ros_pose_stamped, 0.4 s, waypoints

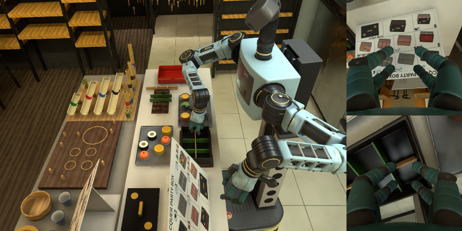R 310 -38 879, 6 -6 -100, -53 -85 2, 24, tips 18 -20 131, 19 20 131, -19 21 131, -19 -21 131. L 298 481 1120, 32 -12 -94, 35 94 0, 34, tips 19 25 131, 19 -25 131, -19 -25 131, -19 25 131. Base. Camera 490 948 1898, -5 -73 -68, -99 11 -5
right_pose: {position: {x: 0.3099, y: -0.0377, z: 0.8793}, orientation: {x: 0.961, y: -0.275, z: 0.035, w: 0.019}}
right_gripper: {position: 0.0242}
right_thumb: {thumb_x: 0.0183, thumb_y: -0.0201, thumb_z: 0.1310}
right_index: {index_x: 0.0186, index_y: 0.0203, index_z: 0.1311}
right_middle: {middle_x: -0.0186, middle_y: 0.0207, middle_z: 0.1307}
right_ring: {ring_x: -0.0186, ring_y: -0.0207, ring_z: 0.1309}
left_pose: {position: {x: 0.2981, y: 0.4811, z: 1.1203}, orientation: {x: 0.173, y: 0.969, z: -0.032, w: 0.172}}
left_gripper: {position: 0.0335}
left_thumb: {thumb_x: 0.0186, thumb_y: 0.0247, thumb_z: 0.1310}
left_index: {index_x: 0.0186, index_y: -0.0250, index_z: 0.1311}
left_middle: {middle_x: -0.0186, middle_y: -0.0250, middle_z: 0.1311}
left_ring: {ring_x: -0.0186, ring_y: 0.0250, ring_z: 0.1311}
base: {forward: 0.0000, left: 0.0000, turn_left: 0.000}

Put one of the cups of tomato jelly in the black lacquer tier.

right_pose: {position: {x: 0.2846, y: -0.1073, z: 0.8887}, orientation: {x: 0.817, y: -0.566, z: 0.086, w: 0.070}}
right_gripper: {position: 0.0244}
right_thumb: {thumb_x: 0.0183, thumb_y: -0.0207, thumb_z: 0.1305}
right_index: {index_x: 0.0186, index_y: 0.0213, index_z: 0.1308}
right_middle: {middle_x: -0.0186, middle_y: 0.0209, middle_z: 0.1304}
right_ring: {ring_x: -0.0186, ring_y: -0.0213, ring_z: 0.1305}
left_pose: {position: {x: 0.2982, y: 0.4810, z: 1.1204}, orientation: {x: 0.176, y: 0.969, z: -0.032, w: 0.170}}
left_gripper: {position: 0.0332}
left_thumb: {thumb_x: 0.0186, thumb_y: 0.0246, thumb_z: 0.1308}
left_index: {index_x: 0.0186, index_y: -0.0249, index_z: 0.1312}
left_middle: {middle_x: -0.0186, middle_y: -0.0249, middle_z: 0.1312}
left_ring: {ring_x: -0.0186, ring_y: 0.0249, ring_z: 0.1312}
base: {forward: 0.0007, left: 0.0000, turn_left: 0.000}
